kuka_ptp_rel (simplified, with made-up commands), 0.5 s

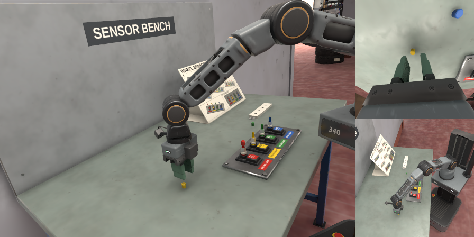R joints 16 63 64 0 53 44, 623 -161 56, 0 -1 -100, -87 -50 0, 28. Torso joints 545. Base. Camera 794 404 435, -28 -90 -34, -93 34 -13

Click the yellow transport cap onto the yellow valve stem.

PTP_REL {A1 -0.01, A2 2.23, A3 -2.95, A4 0.71, A5 1.05, A6 -0.52}
